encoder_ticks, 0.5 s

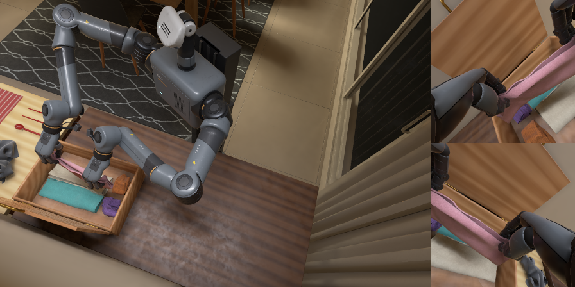R joints 100 75 -112 118 53 -35 69, 615 -155 1026, 8 0 -100, 94 32 8, 1, tips 15 42 121, 24 58 125, 6 60 125, -13 52 121. L joints 81 48 -83 121 46 -93 111, 547 28 1024, 7 3 -100, -95 -31 -7, 3, tips 21 -41 122, 25 -62 125, 6 -59 124, -13 -54 121. Torso joints 681. Base. Camera 512 554 2074, -36 -28 -89, -72 69 8
3190,2904,770,3395,2647,1645,2832,1,15,42,121,24,58,125,6,60,125,-13,52,121,2969,2596,1103,3430,2568,987,3307,3,21,-41,122,25,-62,125,6,-59,124,-13,-54,121,681,0,0,2048

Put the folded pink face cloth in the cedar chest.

3160,2815,754,3236,2651,1751,2771,0,21,67,109,23,39,117,6,47,120,-13,52,121,2970,2513,1072,3292,2526,1002,3323,0,21,-66,110,23,-42,117,6,-51,121,-13,-55,121,682,0,0,2048
